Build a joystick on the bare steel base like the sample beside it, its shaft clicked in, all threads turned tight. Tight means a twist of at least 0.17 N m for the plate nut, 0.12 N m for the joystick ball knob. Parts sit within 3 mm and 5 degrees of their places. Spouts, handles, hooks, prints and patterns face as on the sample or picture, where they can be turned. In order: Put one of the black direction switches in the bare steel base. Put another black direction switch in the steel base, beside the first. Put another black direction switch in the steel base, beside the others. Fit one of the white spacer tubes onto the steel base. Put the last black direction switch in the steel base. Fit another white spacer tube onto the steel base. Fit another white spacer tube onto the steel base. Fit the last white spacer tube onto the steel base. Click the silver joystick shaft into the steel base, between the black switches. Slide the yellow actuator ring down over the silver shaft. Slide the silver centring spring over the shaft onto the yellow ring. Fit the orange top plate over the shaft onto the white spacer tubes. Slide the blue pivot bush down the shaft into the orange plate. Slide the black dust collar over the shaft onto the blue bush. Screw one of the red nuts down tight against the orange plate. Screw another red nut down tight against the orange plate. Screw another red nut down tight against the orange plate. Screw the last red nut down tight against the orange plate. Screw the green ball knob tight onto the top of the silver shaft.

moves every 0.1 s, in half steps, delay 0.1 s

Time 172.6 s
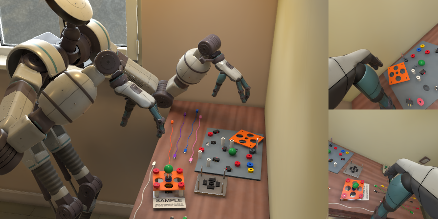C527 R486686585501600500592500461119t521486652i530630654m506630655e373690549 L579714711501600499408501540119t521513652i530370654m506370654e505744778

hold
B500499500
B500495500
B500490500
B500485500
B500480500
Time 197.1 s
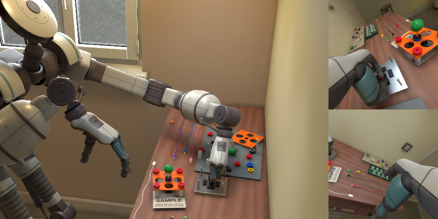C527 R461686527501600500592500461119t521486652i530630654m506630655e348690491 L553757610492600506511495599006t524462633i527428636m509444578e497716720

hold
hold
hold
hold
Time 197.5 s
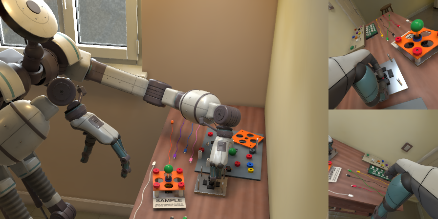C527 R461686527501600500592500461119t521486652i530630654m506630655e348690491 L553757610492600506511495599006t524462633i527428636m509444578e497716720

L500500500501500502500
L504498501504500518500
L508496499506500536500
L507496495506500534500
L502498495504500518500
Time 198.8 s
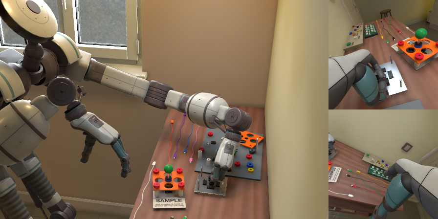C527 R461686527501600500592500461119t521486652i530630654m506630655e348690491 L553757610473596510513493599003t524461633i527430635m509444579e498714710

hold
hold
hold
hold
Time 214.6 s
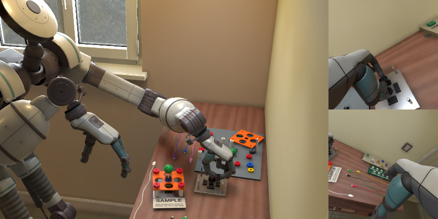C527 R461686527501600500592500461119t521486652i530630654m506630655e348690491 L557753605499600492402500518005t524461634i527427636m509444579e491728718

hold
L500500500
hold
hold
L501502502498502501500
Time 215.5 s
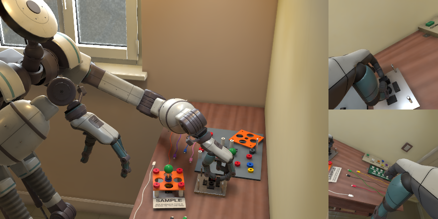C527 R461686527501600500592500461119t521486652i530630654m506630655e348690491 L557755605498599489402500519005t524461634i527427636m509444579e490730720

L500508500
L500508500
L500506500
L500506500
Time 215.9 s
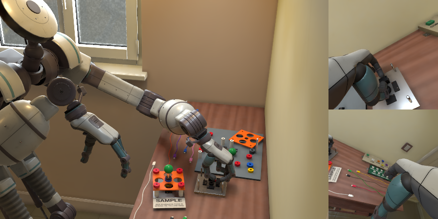C527 R461686527501600500592500461119t521486652i530630654m506630655e348690491 L557757605498599489402500519005t524461634i527427636m509444579e489730720

L500508500
L500508500
L500508500
L500506500
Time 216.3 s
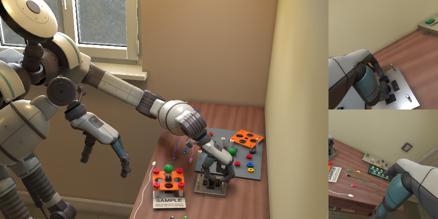C527 R461686527501600500592500461119t521486652i530630654m506630655e348690491 L557758605498599489402500519005t525461634i527427636m509444579e489731720

L500508500
L500508500
L500510500
L500500500
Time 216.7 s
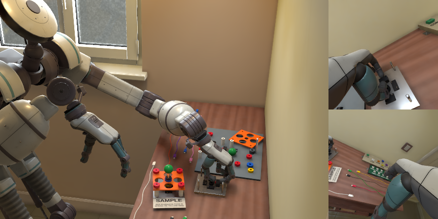C527 R461685527501600500592500461119t521486652i530630654m506630655e348690491 L557758605498599489402500519005t525461634i527427635m509444579e489731720

hold
hold
hold
hold
hold
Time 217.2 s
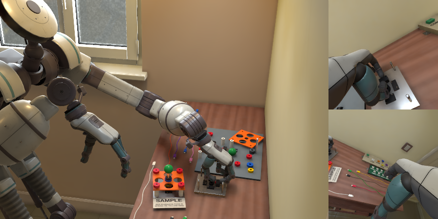C527 R461686527501600500592500461119t521486652i530630654m506630655e348690491 L557758605498599489402500519005t525461634i527427636m509444579e489731720

Lt501496498i500504499
Lt500498499i500501499
Lt500501500i500499500
hold
Lt500501500i500499500
Lt500502500i500498500
Lt500503500i500497500
Lt500502500i499496500m500501506
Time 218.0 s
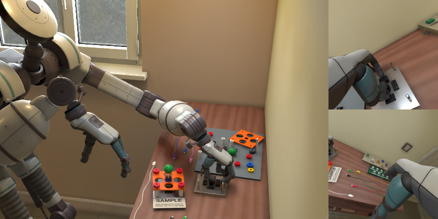C527 R461686527501600500592500461119t521486652i530630654m506630655e348690491 L557758605498599489402500519007t524462634i527425635m509444579e489731720

Lt500500499m500502509
Lm500501510
Lm500500507
L500492500t500499500m500500505
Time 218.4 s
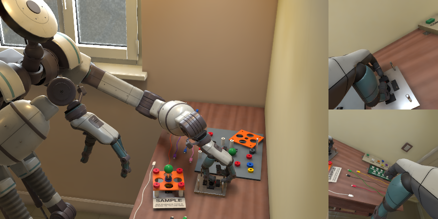C527 R461686527501600500592500461119t521486652i530630654m506630655e348690491 L557758605498599489402500519009t524463633i526422636m509446587e489731720

L500482500m500500504
L501466502
L500456506500502500500
L502452523500504500500
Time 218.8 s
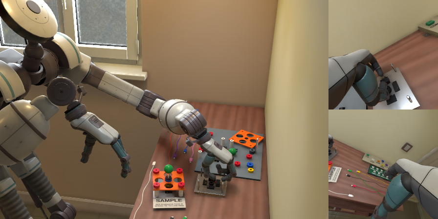C527 R461686527501600500592500461119t521486652i530630654m506630655e348690491 L557755605498599489402500519008t524463633i526421636m509446592e489730720

L503456544500506500500t500501500i500498500
L505466570500510500500t499505500i499495500
L507474587500514500500t499506500i499494500e492478586
L508484603500516500500t500505500e485476603
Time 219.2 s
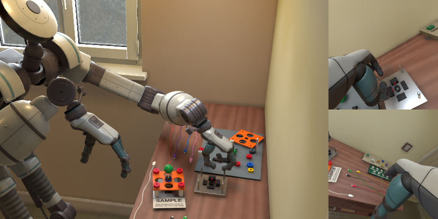C527 R461686527501600500592500461119t521486652i530630654m506630655e348690491 L558746613498599490403500523010t524464633i526420636m509446593e490727727

L509490611500518500500
L507500610501518502500
L508502601501516502500
L506512585500514500500
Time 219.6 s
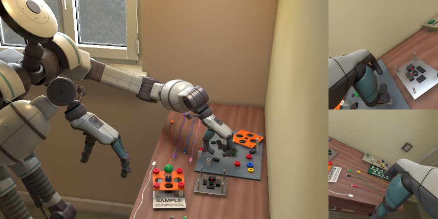C527 R461686527501600500592500461119t521486652i530630654m506630655e348690491 L559744634498600490406501535017t524468633i525415636m509446593e486723748

L507524568500510500500
L504536543501506502500
L502544523501504502500
L500540506
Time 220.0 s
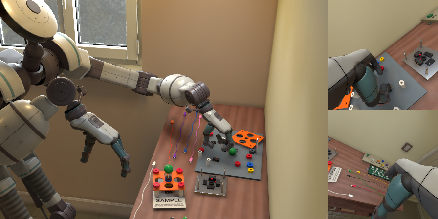C527 R461685527501600500592499461119t521486652i530630654m506630655e348690491 L560748649497600491409501542017t524468633i525415636m509446593e480721760

L501528502
L500514500
L500506500
hold
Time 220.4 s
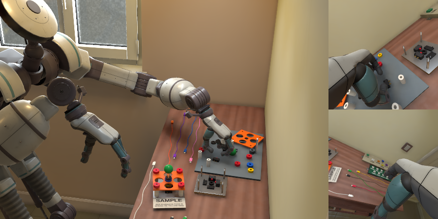C527 R461686527501600500592500461119t521486652i530630654m506630655e348690491 L561754649496600491410500543017t524468633i525415636m509446593e479723761

hold
L500506500e501496504
L500512500
L500518500
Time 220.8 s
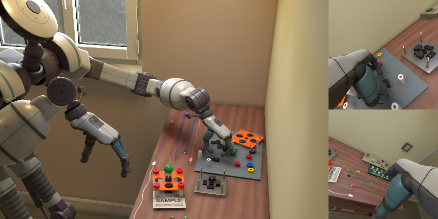C527 R461686527501600500592500461119t521486652i530630654m506630655e348690491 L560755649496600491410500543017t524468633i525415636m509446593e479723761

L500520500
L500522500
L500520500
L500516500
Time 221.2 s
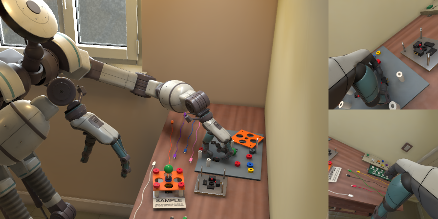C527 R461686527501600500592500461119t521486652i530630654m506630655e348690491 L561759649496600491410500543017t524468633i525415636m509446593e478724762

L500510500
L500506500
hold
Lt500497500i501504500
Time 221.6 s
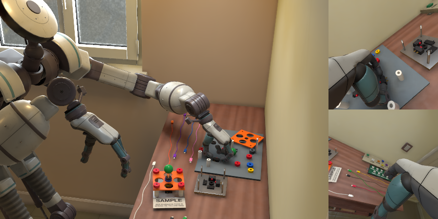C527 R461686527501600500592500461119t521486652i530630654m506630655e348690491 L561761649496600491410500543017t524468633i525415636m509446593e478725762

Lt500495500i501506500
hold
Li501505500
Li501505500
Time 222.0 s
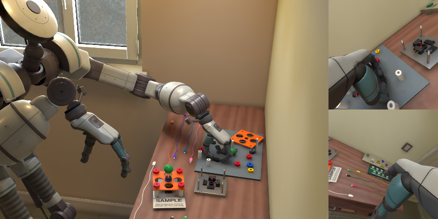C527 R461686527501600500592500461119t521486652i530630654m506630655e348690491 L561761649496600491410500543011t524464633i526420636m509446593e478725762

Lt500502499i500502499
L500500500t500500499i500503498m500500497
Lt501498498m500501496
Lt500495499i500504499
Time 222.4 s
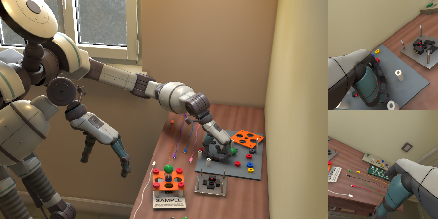C527 R461686527501600500592500461119t521486652i530630654m506630655e348690491 L561761649496600491410500543011t524466633i526423635m509446591e478725762

Lm500500496
Lm500500496
Lm500500496
Lm500500496
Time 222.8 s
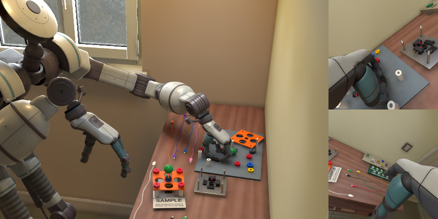C527 R461686527501600500592500461119t521486652i530630654m506630655e348690491 L561761649496600491410501543010t524465634i526423636m509446586e478725762

L500498500
L500492500t501496498m500500496
L500480500
L499464498502502499500m500499497
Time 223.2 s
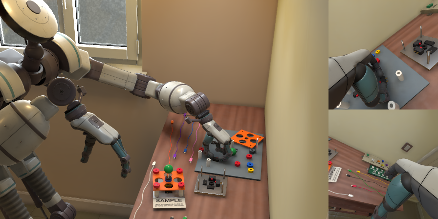C527 R461686527501600500592500461119t521486652i530630654m506630655e348690491 L561760649496600491410501543010t524465634i526423636m509446582e478725762

L497452492502506499500
L492448477502518499500
L486452460500532500500t500496498m500499498
L480462441500548500500
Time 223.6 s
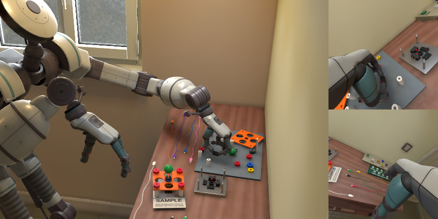C527 R461686527501600500592500461119t521486652i530630654m506630655e348690491 L559751647496600493413501550011t525465633i526422636m509445580e480722760

L476470426502560499500e530482460
L472478414502570499500
L471482413501574502500
L469490411499576503500
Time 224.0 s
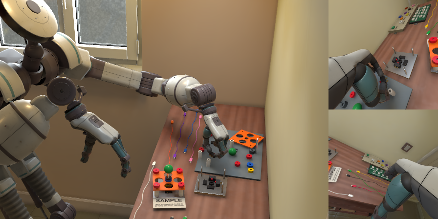C527 R461685527501600500592500461119t521486652i530630654m506630655e348690491 L554745632495600496442500582011t525465633i526422636m509444578e486719752

L471492411499574503500
L473498416499568503500
L475502424499562504500
L478514438499552504500
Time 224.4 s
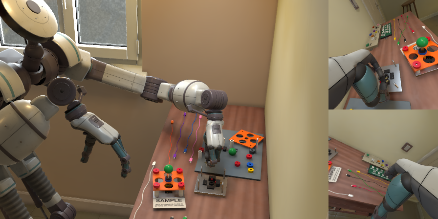C527 R461686527500600500592500461119t521486652i530630654m506630655e348690491 L548744615492600499488500599011t525465633i526422636m509444578e493718735

L483522451499540503500
L489536470501526502500
L495542485500514500500
L498540494
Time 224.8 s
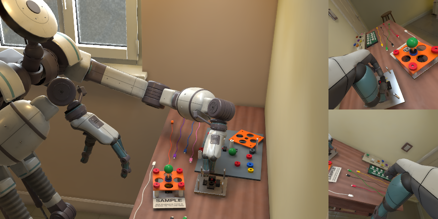C527 R461686527501600500592500461119t521486652i530630654m506630655e348690491 L545749606491600501514500599011t525465633i526422636m509444578e495718721

L499528498
L500512500
hold
hold
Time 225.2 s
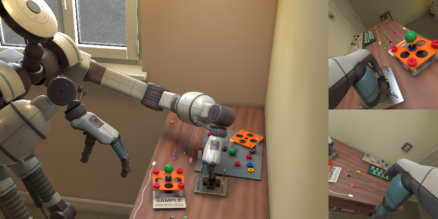C527 R461686527501600500592500461119t521486652i530630654m506630655e348690491 L545754606491600501515500599011t525465633i526422636m509444578e494721720

hold
L500502500501502504500
L502502499503502508500
L501502497504504511500
L502502499507504513500
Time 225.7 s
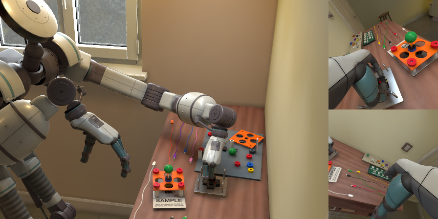C527 R461686527501600500592500461119t521486652i530630654m506630655e348690491 L545754606488599502516500599011t525465633i526422636m509444578e495721718

L502504499506504511500
L502506499e506492492
L500510500e503496501
L501508502
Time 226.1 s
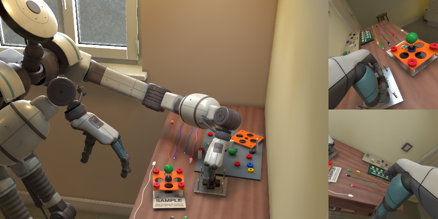C527 R461686527501600500592500461119t521486652i530630654m506630655e348690491 L545756606482598506518498598011t525465633i526422636m509444578e496719714

L500506500
L500506500
L500506500
L500506500
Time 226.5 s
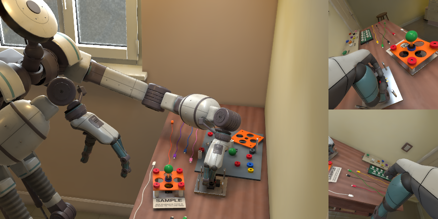C527 R461686527501600500592500461119t521486652i530630654m506630655e348690491 L545757606482598505518498598011t525465633i526422636m509444578e496719715

L500510500
L500510500
L500510500
L500508500
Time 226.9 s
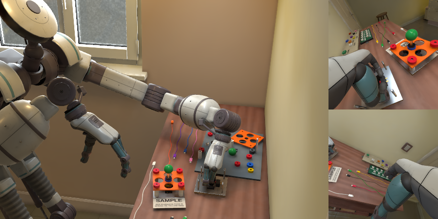C527 R461686527501600500592500461119t521486652i530630654m506630655e348690491 L545758606482598505518498598011t524465633i526422636m509444578e496720715

L500510500
L500510500
hold
L500500500
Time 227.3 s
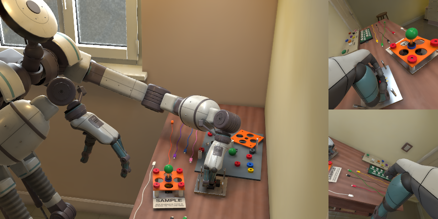C527 R461686527501600500592500461119t521486652i530630654m506630655e348690491 L545759606482598505518498598011t525465633i526422636m509444578e495720714

hold
hold
hold
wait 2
Lt500497499i501504498
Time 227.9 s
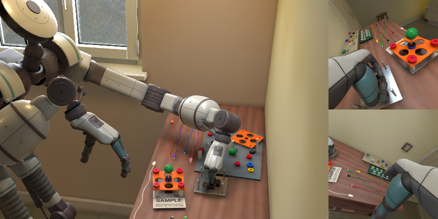C527 R461686527501600500592500461119t521486652i530630654m506630655e348690491 L545759606482598505518498598011t524465633i526422636m509444578e495720714

Lt500499499i500502499
Lt500501500i500499500
hold
Lt500501500
Lt500502500i500498500
Lt500503500i499497500
Lt500502500i499496500m500501503
Lt500499500m500502508
Lt500499500m500501511
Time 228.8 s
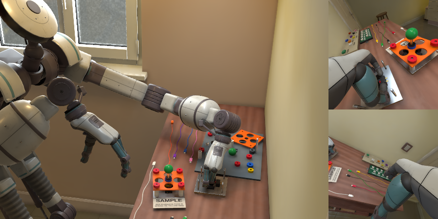C527 R461686527501600500592500461119t521486652i530630654m506630655e348690491 L545759606482598505518498598016t524468633i526419636m509445579e495720714

Lt500499500i500499499m500501509
L500492500m500499507
L500484500
L501468502
